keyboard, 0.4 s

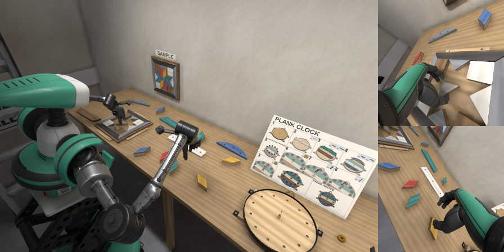R 3 584 638, -1 100 -1, 18 1 98, 40, tips 15 19 124, 24 74 126, 6 74 125, -10 41 66, -21 39 60. L -433 721 1101, 0 100 -1, 11 -1 -99, 44, tips 15 -18 124, 24 -77 125, 6 -77 125, -10 -40 66, -22 -39 60. Base. Camera 764, 1 57 82, 100 -2 0

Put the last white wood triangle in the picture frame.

R> x1 L> d1 f15 x9 thumb 0 -5 0 index 0 4 0 middle 0 4 0
